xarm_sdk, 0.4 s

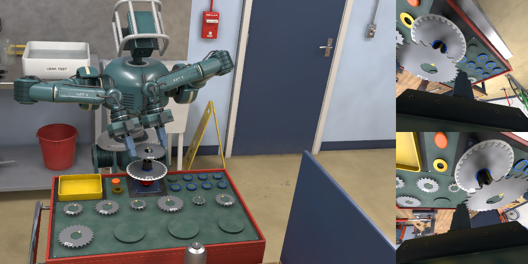R 465 -127 1121, 56 19 -80, -34 94 -1, 0. L 416 5 1120, 43 18 -88, -36 93 1, 0. Base. Camera 1816 -495 1898, -82 37 -43, 37 92 9
right.set_servo_cartesian([465.1, -127.1, 1121.2, -179.2, 36.5, -159.6])
right.set_gripper_position(0)
left.set_servo_cartesian([415.6, 5.3, 1119.7, 179.2, 28.0, -159.5])
left.set_gripper_position(0)
base.move(0.0, 0.0, 0.0)

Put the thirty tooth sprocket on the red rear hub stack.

right.set_servo_cartesian([462.8, -124.2, 1100.5, -180.1, 36.7, -159.3])
right.set_gripper_position(3)
left.set_servo_cartesian([416.6, -0.8, 1099.5, 180.4, 28.1, -159.9])
left.set_gripper_position(3)
